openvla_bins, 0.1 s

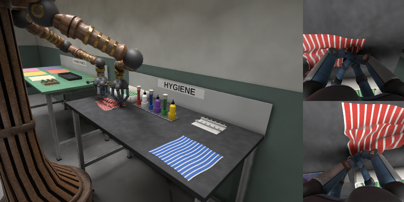R -245 2 1452, -3 94 33, 14 -32 94, 0, tips 0 4 177, 14 1 171, 0 23 177, -13 3 170. L -410 -31 1539, -2 94 33, -99 -7 13, 0, tips 0 1 176, 15 -1 171, 5 -13 168, -6 -9 182. Base. Camera 529, 2 -94 -33

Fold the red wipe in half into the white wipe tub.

129 127 129 128 131 129 0 128 128 128 128 128 128 128 128 128 128 128 128 131 127 131 128 129 128 0 128 128 128 128 128 128 128 128 128 128 128 128 128 128 128
